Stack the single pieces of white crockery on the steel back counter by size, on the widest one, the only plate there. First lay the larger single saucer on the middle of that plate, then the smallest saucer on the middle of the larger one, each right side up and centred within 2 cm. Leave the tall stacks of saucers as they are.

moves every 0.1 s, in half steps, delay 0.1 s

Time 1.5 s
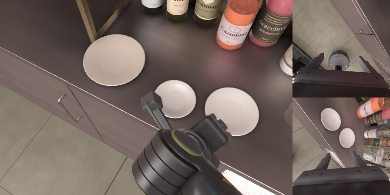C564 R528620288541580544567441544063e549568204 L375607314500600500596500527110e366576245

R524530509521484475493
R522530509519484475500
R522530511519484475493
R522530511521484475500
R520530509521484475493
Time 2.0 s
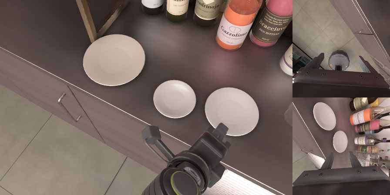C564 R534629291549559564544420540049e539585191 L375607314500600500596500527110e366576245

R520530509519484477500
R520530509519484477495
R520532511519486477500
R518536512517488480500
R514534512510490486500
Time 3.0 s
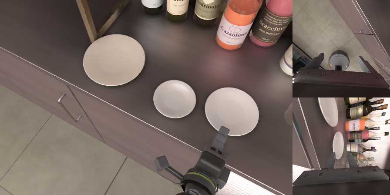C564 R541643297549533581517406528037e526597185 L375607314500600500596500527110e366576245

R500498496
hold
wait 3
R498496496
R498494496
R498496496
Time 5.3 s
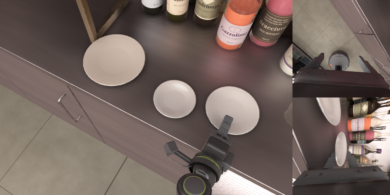C564 R547651307549532581517405528037e523601196 L375607314500600500596500527110e366576245

R500498502
R502500504500500500463
hold
hold
hold
hold
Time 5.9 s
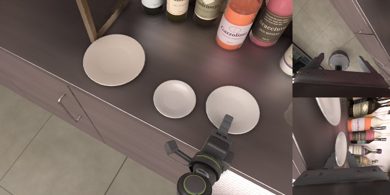C564 R547651307549533581517405528037e523601196 L375607314500600500596500527110e366576245

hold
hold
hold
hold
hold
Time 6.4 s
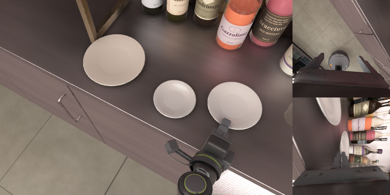C564 R547651307549533581517406528004e523601196 L375607314500600500596500527110e366576245

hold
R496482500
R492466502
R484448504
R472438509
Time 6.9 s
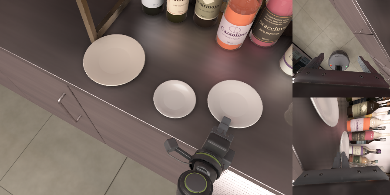C564 R546647308549533581517406528007e526599196 L375607314500600500596500527110e366576245

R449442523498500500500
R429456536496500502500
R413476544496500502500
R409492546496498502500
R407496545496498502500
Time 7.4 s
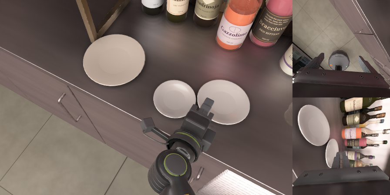C564 R532636316548536580518407530000e521603201 L375607314500600500596500527110e366576245

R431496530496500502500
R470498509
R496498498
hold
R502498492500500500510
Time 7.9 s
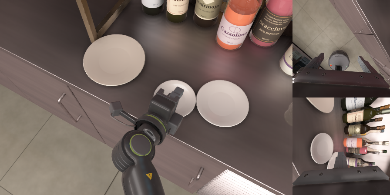C564 R518636323548538579519408533000e510609208 L375607314500600500596500527110e366576245

R506500486502500500507
R517502472502500498514
R529502457502500498500
R542504443504500498528
R550508433506500498500
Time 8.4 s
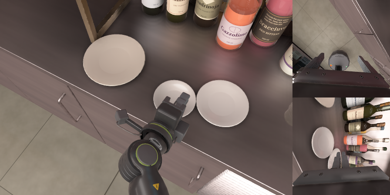C564 R523637316548537580519407532010e516606199 L375607314500600500596500527110e366576245

R552512433506500498533
R548518445506502498500
R535524465504502498500
R518526488
R508520500
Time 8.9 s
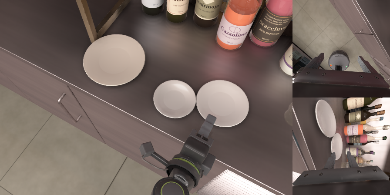C564 R535641303549533581517406528037e522602189 L376607314500600500596500527110e366576245

hold
L498498496
hold
hold
R498498498
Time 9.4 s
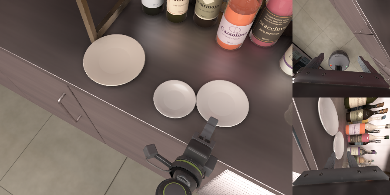C564 R536644303549533581517405528037e521602190 L375607314500600500596500527110e366576245

hold
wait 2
R504506506
R510516514
R511524522
R513526526500498498500
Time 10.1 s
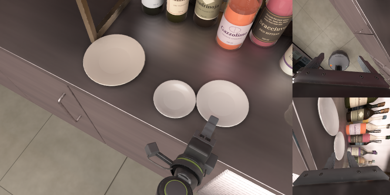C564 R537646305549533581517405528037e520603192 L375607314500600500596500527110e366576245

R513518524
R513506520500500500500
R514500518
R510500516
hold
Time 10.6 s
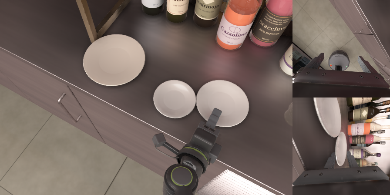C564 R541651312549532581517405528037e519604200 L375607314500600500596500527110e366576245

R502500502
hold
hold
R500500500500500500463
hold
hold
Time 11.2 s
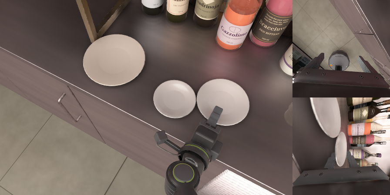C564 R541651313549533581517405528037e519604201 L375607314500600500596500527110e366576245

R500498500
hold
hold
hold
hold
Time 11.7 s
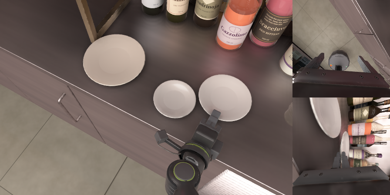C564 R542651313549533581517406528004e519604201 L375607314500600500596500527110e366576245

hold
R496482498
R492466500
R482446506
R468434513500500500500
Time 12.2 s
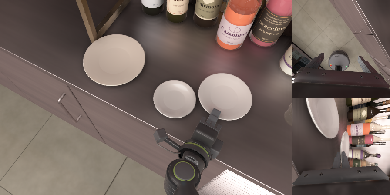C564 R541648313549533581517406528004e520603200 L375607314500600500596500527110e366576245

R443440524498500500500
R421456536498498500500
R407476541496498502500
R403490543496498504500
R401496543496498504500
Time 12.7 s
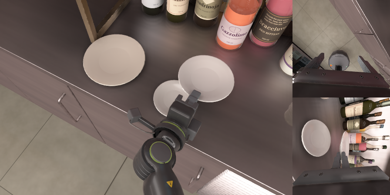C564 R522636323548537580518407532004e511609209 L375607314500600500596500527110e366576245

R403498543496498502500
R403496543496498502500
R401496543496498504500
R401496543496498504500
R401496543496498504500
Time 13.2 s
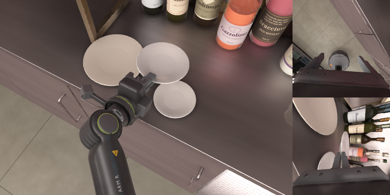C564 R497636334545542579521409537004e492614220 L375607314500600500596500527110e366576245

R403496543494498504500
R405498541494498502500
R415508536496500502500
R429520530498500502500
R451524519
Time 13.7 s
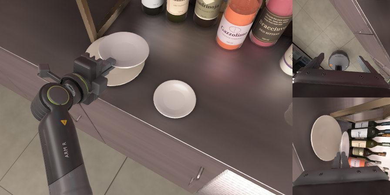C564 R472637346543548576523412542004e470613234 L375607314500600500596500527110e366576245

R474522507
R490512502
R498500498
hold
hold
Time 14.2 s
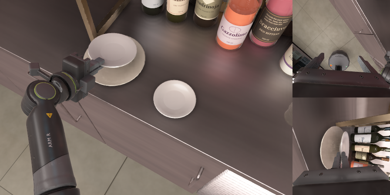C564 R464642350543548576523412542004e464612237 L375607314500600500596500527110e366576245

hold
R498504496
R500512496
R500516496
R500516496
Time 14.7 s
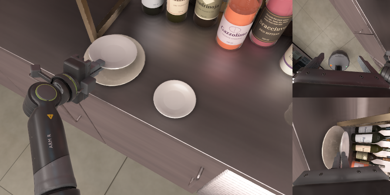C564 R465645349543548576523412542004e464612237 L375607314500600500596500527110e366576245

R498516496
R498514496500500502500
R498506496
hold
R500498496
